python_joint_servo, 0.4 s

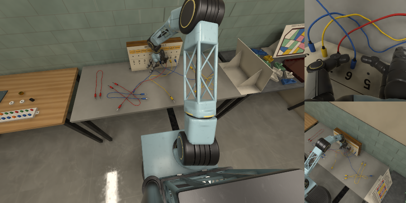R joints 8 45 20 90 -45 46 -64, 849 -12 74, 19 -28 -94, -16 94 -31, 29, tips 0 -27 158, 30 117 163, 0 25 160, -30 125 157. Torso joints 494. Base. Camera 8 194 781, 52 -8 -85, -14 -99 0
arm.servo_j([0.143, 0.781, 0.341, 1.571, -0.787, 0.803, -1.118])
arm.gripper.move(0.029)
arm.move_thumb(0.000, -0.027, 0.158)
arm.move_index(0.030, 0.117, 0.163)
arm.move_middle(0.000, 0.025, 0.160)
arm.move_ring(-0.030, 0.125, 0.157)
torso.move(0.494)
base.move(0.000, 0.000, 0.000)

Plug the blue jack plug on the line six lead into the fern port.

arm.servo_j([0.261, 0.712, 0.388, 1.617, -0.707, 0.808, -1.226])
arm.gripper.move(0.026)
arm.move_thumb(0.000, -0.026, 0.158)
arm.move_index(0.030, 0.122, 0.159)
arm.move_middle(0.000, 0.024, 0.160)
base.move(0.000, 0.000, -0.001)
